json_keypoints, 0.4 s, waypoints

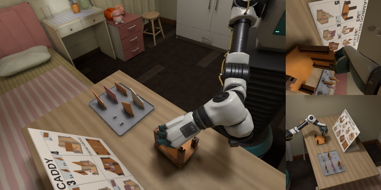R 679 -321 115, -16 -68 -71, 95 -30 8, 1, tips 15 38 124, 23 54 126, 6 55 125, -10 41 62, -22 40 56. Base. Camera 932 -211 601, -59 -39 -71, -45 89 -11
{"arm": {"points": [697.8, -239.4, 200.7, 669.0, -318.2, 114.3, 689.4, -324.6, 116.0], "thumb": [15.2, 38.0, 124.1], "index": [23.4, 54.1, 125.7], "middle": [6.0, 54.7, 125.1], "ring": [-9.9, 41.1, 61.7], "little": [-21.8, 40.0, 56.0]}, "base": [0.0, 0.0, 0.000]}

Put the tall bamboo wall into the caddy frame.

{"arm": {"points": [698.7, -241.0, 187.0, 669.5, -319.3, 100.3, 688.5, -325.5, 101.8], "thumb": [15.9, 41.3, 123.1], "index": [23.6, 53.1, 125.5], "middle": [5.9, 53.6, 125.2], "ring": [-10.0, 41.2, 61.5], "little": [-21.5, 40.1, 56.0]}, "base": [0.0, 0.6, 0.001]}
